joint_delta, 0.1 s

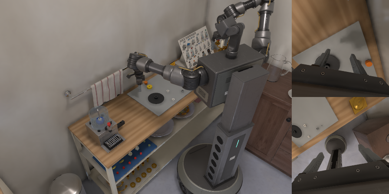R joints 149 29 -121 132 -56 38 -169, 372 -200 1175, 0 0 -100, 0 -100 0, 110. L joints 93 36 -121 77 -62 9 20, 581 369 851, -1 0 -100, 93 -38 -1, 64. Torso joints 753. Base. Camera -829 945 2094, 68 -30 -66, -44 -90 -4

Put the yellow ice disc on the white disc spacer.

R500501500500500500499500 L481419479431526528480500 B500500500
